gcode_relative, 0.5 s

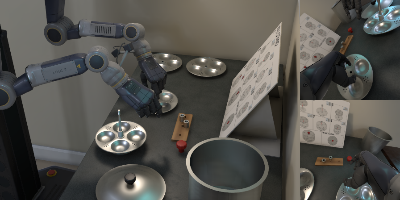R 520 -52 116, 12 33 -94, 95 -31 1, 34, tips 14 13 124, 15 81 125, 6 43 74, -10 40 66, -21 39 60. L 458 143 38, 0 -1 -100, -83 55 -1, 21, tips 15 -22 124, 16 -73 125, 6 -44 69, -10 -40 62, -21 -39 56. Base. Camera 898 -1080 884, -29 78 -55, 94 33 -3

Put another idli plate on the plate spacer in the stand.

T1 G91 G1 X-49.1 Y69.5 Z-27.8 A-2.8 B1.4 C5.6 S34.1
T2 G91 G1 X8.8 Y55.3 Z22.1 A-8.4 B5.1 C14.8 S29.2
T2 M100 (thumb) -1.3 3.7 0.9
T2 M100 (index) -1.5 -3.3 0.8
T2 M100 (middle) 0.0 0.0 5.8
T2 M100 (ring) 0.1 0.2 3.5
T2 M100 (little) -0.3 0.0 3.6
